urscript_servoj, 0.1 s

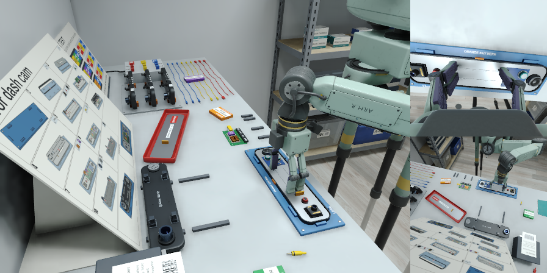R joints -90 100 72 127 71 98 135, 552 153 28, 0 0 -100, 9 -100 0, 85. Torso joints 539. Base. Camera 888 676 507, -21 -83 -52, -97 25 -2
servoj([-1.5759, 1.7435, 1.2499, 2.2148, 1.2376, 1.7169, 2.3574])
rq_move(74)
set_torso([0.539])
set_base([0.000, 0.000, 0.0000])

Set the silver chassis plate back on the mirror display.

servoj([-1.5760, 1.7424, 1.2519, 2.2157, 1.2396, 1.7157, 2.3573])
rq_move(41)
set_base([0.000, 0.000, 0.0003])
